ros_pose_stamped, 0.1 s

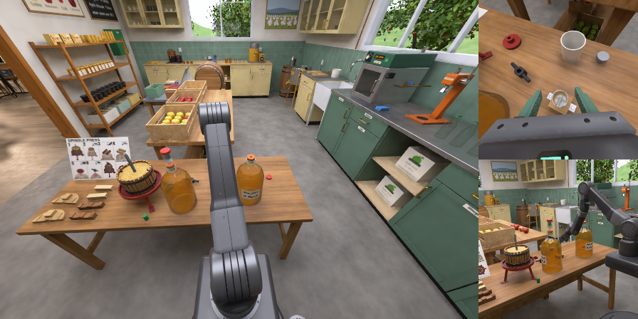R 701 112 131, 54 33 -78, 51 -86 0, 65. Base. Camera -82 -4 843, 78 -4 -62, -5 -100 0
pose: {position: {x: 0.7010, y: 0.1118, z: 0.1314}, orientation: {x: -0.909, y: -0.250, z: -0.321, w: 0.091}}
gripper: {position: 0.0655}
base: {forward: 0.0000, left: 0.0000, turn_left: 0.000}

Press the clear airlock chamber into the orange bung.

pose: {position: {x: 0.7007, y: 0.1100, z: 0.1057}, orientation: {x: -0.909, y: -0.250, z: -0.321, w: 0.091}}
base: {forward: 0.0000, left: -0.0001, turn_left: 0.000}
